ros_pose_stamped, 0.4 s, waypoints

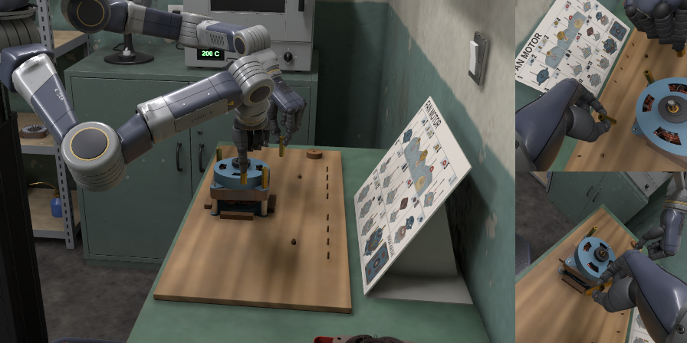R 506 -106 157, 1 0 -100, -9 100 0, 0, tips 15 37 124, 16 59 125, 7 45 64, -10 42 56, -22 42 51. L 579 60 156, 0 0 -100, -80 61 0, 1, tips 15 -35 124, 16 -56 125, 6 -45 63, -10 -43 56, -22 -42 51. Base. Camera 635 -1278 643, -8 92 -39, 100 9 2
right_pose: {position: {x: 0.5065, y: -0.1060, z: 0.1574}, orientation: {x: -0.045, y: 0.999, z: -0.002, w: 0.003}}
right_gripper: {position: 0.0000}
right_thumb: {thumb_x: 0.0151, thumb_y: 0.0373, thumb_z: 0.1238}
right_index: {index_x: 0.0157, index_y: 0.0587, index_z: 0.1253}
right_middle: {middle_x: 0.0068, middle_y: 0.0446, middle_z: 0.0636}
right_ring: {ring_x: -0.0103, ring_y: 0.0419, ring_z: 0.0561}
right_little: {little_x: -0.0218, little_y: 0.0417, little_z: 0.0510}
left_pose: {position: {x: 0.5787, y: 0.0604, z: 0.1564}, orientation: {x: -0.444, y: 0.896, z: 0.000, w: 0.002}}
left_gripper: {position: 0.0007}
left_thumb: {thumb_x: 0.0149, thumb_y: -0.0349, thumb_z: 0.1240}
left_index: {index_x: 0.0160, index_y: -0.0562, index_z: 0.1252}
left_middle: {middle_x: 0.0064, middle_y: -0.0451, middle_z: 0.0626}
left_ring: {ring_x: -0.0103, ring_y: -0.0426, ring_z: 0.0558}
left_little: {little_x: -0.0220, little_y: -0.0420, little_z: 0.0507}
base: {forward: 0.0000, left: 0.0000, turn_left: 0.000}

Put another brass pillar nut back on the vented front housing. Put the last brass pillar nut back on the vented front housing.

right_pose: {position: {x: 0.4435, y: -0.0636, z: 0.1534}, orientation: {x: -0.173, y: 0.985, z: -0.002, w: 0.001}}
right_gripper: {position: 0.0002}
right_thumb: {thumb_x: 0.0171, thumb_y: 0.0530, thumb_z: 0.1178}
right_index: {index_x: 0.0192, index_y: 0.0427, index_z: 0.1188}
right_ring: {ring_x: -0.0105, ring_y: 0.0421, ring_z: 0.0559}
right_little: {little_x: -0.0212, little_y: 0.0412, little_z: 0.0516}
left_pose: {position: {x: 0.5479, y: 0.0573, z: 0.1536}, orientation: {x: -0.637, y: 0.771, z: -0.003, w: -0.001}}
left_gripper: {position: 0.0000}
left_thumb: {thumb_x: 0.0168, thumb_y: -0.0514, thumb_z: 0.1177}
left_index: {index_x: 0.0190, index_y: -0.0391, index_z: 0.1183}
left_middle: {middle_x: 0.0064, middle_y: -0.0453, middle_z: 0.0624}
left_ring: {ring_x: -0.0107, ring_y: -0.0432, ring_z: 0.0557}
left_little: {little_x: -0.0213, little_y: -0.0411, little_z: 0.0514}
base: {forward: 0.0000, left: 0.0000, turn_left: -0.001}
